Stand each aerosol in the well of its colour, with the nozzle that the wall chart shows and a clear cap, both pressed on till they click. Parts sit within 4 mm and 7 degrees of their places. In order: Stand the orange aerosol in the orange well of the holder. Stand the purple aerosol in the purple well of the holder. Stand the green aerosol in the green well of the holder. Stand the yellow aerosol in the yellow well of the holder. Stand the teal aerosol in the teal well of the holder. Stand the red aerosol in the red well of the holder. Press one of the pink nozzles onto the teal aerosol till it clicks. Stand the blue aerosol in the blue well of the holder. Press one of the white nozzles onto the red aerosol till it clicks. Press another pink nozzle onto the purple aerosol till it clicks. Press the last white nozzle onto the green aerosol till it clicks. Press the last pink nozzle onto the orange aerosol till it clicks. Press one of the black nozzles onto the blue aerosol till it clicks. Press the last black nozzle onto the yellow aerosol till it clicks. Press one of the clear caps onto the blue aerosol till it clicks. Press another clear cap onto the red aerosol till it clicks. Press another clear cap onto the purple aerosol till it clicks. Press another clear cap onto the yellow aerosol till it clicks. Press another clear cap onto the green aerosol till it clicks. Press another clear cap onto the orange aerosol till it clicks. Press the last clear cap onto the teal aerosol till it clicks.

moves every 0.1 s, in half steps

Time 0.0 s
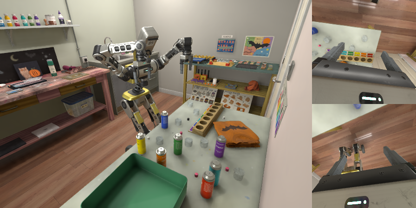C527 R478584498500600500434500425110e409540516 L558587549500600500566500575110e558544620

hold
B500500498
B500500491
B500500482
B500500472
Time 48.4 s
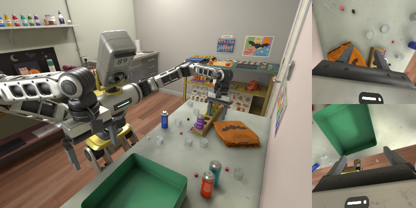C527 R458584331500600500437500422110e388540346 L576613420490599489425500566062e550566491

L468508398494496503500e501490424
L468508398494496503500e498492421
L468508398496494504500e494498419
L468510398496494504500e490502417
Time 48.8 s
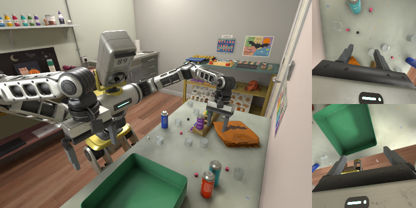C527 R458584331500600500437500422110e388540346 L569615398488598485422500563062e549565473

L470510399494494503500
L468512400494494503500
L468514400496494502500
L469514405496496502500
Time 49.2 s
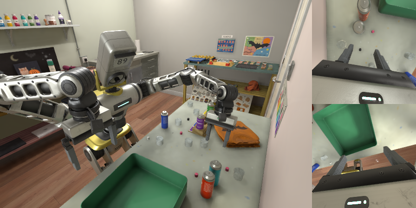C527 R458584331500600500437500422110e388540346 L562618376486597481419500559062e545567454

L474516415496496502500
L482516440496496502500
L491514471
L499512492
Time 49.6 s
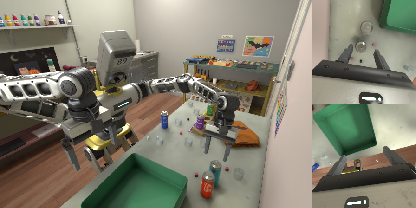C527 R458584331500600500437500422110e388540346 L558621363485597479418500557062e540571442

L500510498
L500508500
hold
hold
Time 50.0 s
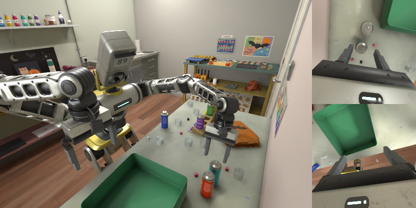C527 R458584331500600500437500422110e388540346 L558623362486597479418500557062e541572442

hold
hold
hold
L504514496
L509530493500502500500
